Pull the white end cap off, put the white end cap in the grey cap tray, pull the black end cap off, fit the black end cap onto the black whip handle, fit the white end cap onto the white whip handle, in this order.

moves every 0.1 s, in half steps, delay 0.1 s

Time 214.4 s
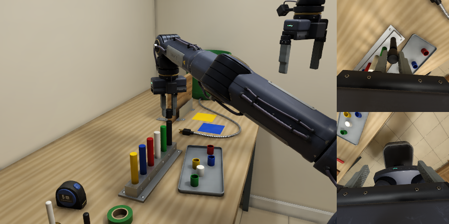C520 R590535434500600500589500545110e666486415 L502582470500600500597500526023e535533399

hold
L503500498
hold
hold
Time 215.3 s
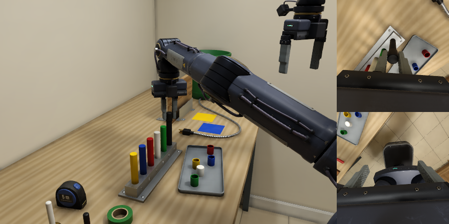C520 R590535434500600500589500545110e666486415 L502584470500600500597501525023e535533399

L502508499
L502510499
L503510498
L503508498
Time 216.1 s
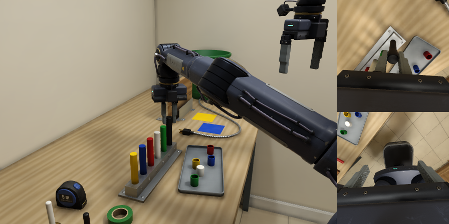C520 R591535434500600500589500545110e666486415 L502588470500600500597501525023e534534398

L502512499
L502516499
L502520499
L502522499e492516498
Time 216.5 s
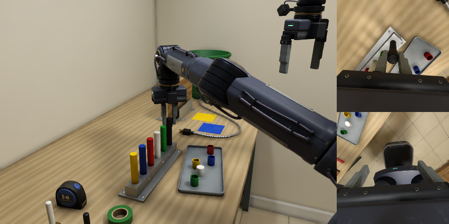C520 R591535434500600500589500545110e666486415 L502589470499600500597501525023e533535398

L502522499
L502520499
hold
hold
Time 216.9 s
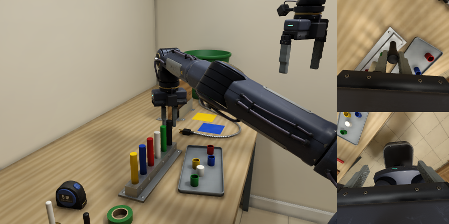C520 R591535434500600500589500545110e666486415 L502591470499600500597500525023e532536397

hold
L502506499
L503496498
L503494498
L503494498500500500500
hold
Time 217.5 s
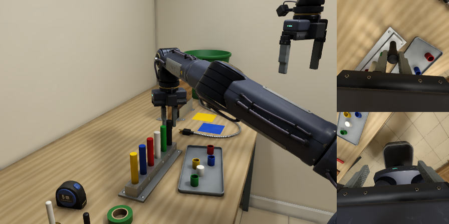C520 R590536434500600500589500545110e666486415 L502591470500600500597500525023e532536397

hold
L503498498
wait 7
L503498498500500500525
hold
hold
hold
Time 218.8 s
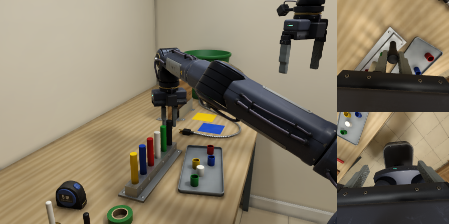C520 R590535434500600500589500545110e666486415 L502591470500600500597500525023e532536397

hold
hold
hold
L503486501
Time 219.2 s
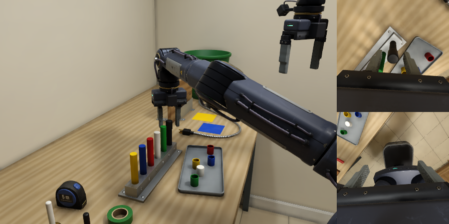C520 R590535434500600500589500545110e666486415 L502591470500600500597500525048e532536397

L503468501
L508456490
L518452476
L530464455
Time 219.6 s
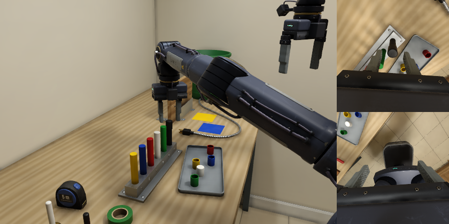C520 R590535434500600500589500545110e666486415 L503584469500600500597500525048e533533397

L543486435
L553504421
L556516419e485456411
L557528420
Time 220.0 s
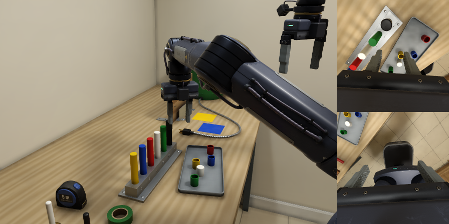C520 R590535434500600500589500545110e666486415 L512583455499600500597501525048e530521381

L555540424
L551550429
L540558441
L532564454e492502474
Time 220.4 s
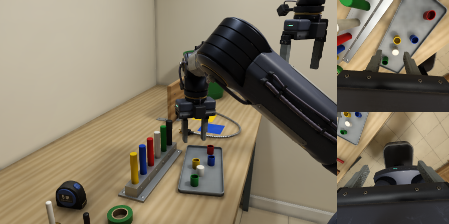C520 R590535434500600500589500545110e666486415 L523592439499600500597501525048e530514365

L520558472e488514489
L512548485
L507532493
L505518497
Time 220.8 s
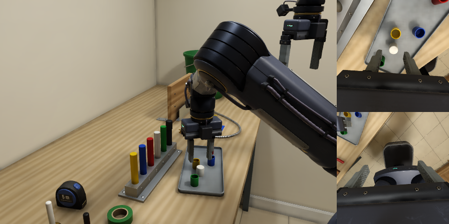C520 R590535434500600500589500545110e666486415 L526605434500600500597500525048e528515361

hold
L502500499
hold
hold
L503510501
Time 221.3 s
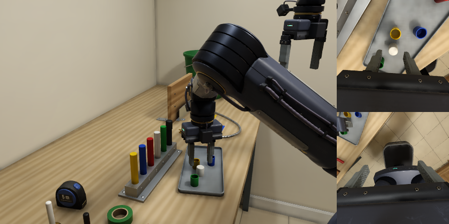C520 R590535434500600500589500545110e666486415 L526606433500600500597500525048e527516362

L501522502
L501530502
L503532501
L504526499
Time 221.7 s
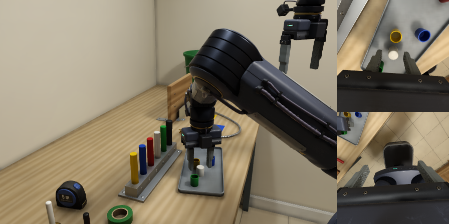C520 R590535434500600500589500545110e666486415 L526611434500600500597500525048e526518363

L502518499
L502508499
hold
hold
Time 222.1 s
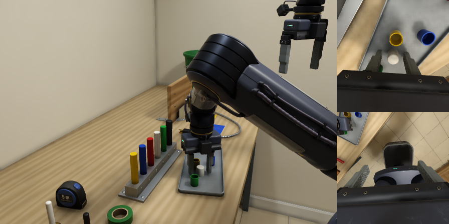C520 R590535434500600500589500545110e666486415 L526615434500600500597500525048e525520364

L503498498500500500460
L502498499500500500460
L503498501500500500460
hold
L502498499500500500462
hold
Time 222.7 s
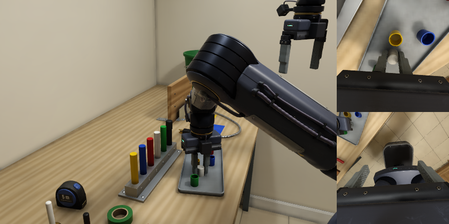C520 R590535434500600500589500545110e666486415 L526615434500600500597500525023e525520365

L502494499
L504478499
L503456501
L497430502e512478485
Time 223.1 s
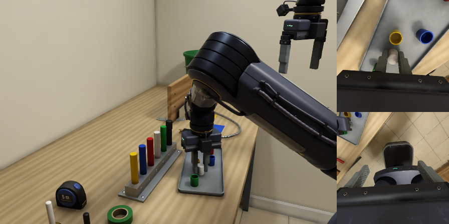C520 R590535434500600500589500545110e666486415 L526612434500600500597500525023e526519364

L487410506e515474483
L471404510e513478491
L455404519e509490503
L438416525e501504516
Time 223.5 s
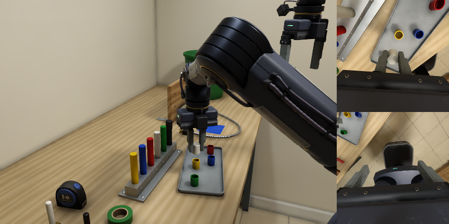C520 R590535434500600500589500545110e666486415 L521593436500600500597500525023e529514361

L425430529e494518531
L416446533e489528544
L414464534e487538555
L422486531
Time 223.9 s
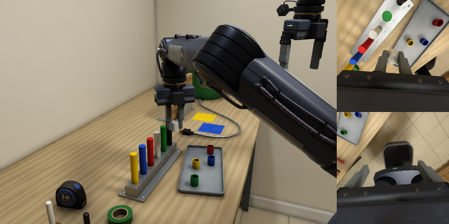C520 R590535434500600500589500545110e666486415 L504579443501600500597499525023e528516366

L436506524
L464518515
L488524503
L500516500
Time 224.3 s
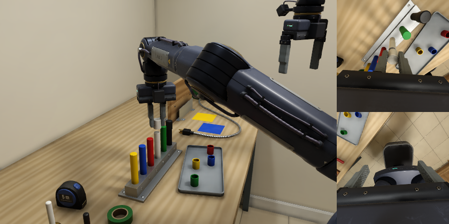C520 R590535434500600500589500545110e666486415 L493582447500600500597500525023e526524376

hold
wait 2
L502500499
L502504499501498502500
L502508499
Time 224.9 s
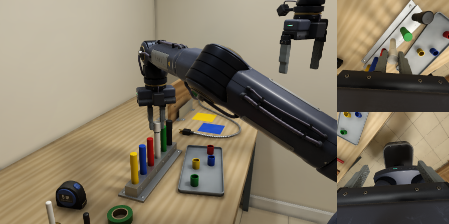C520 R590535434500600500589500545110e666486415 L493583447500600500597500525023e526525376

L504508499
L504508499
L502510499500500500500
L502510499
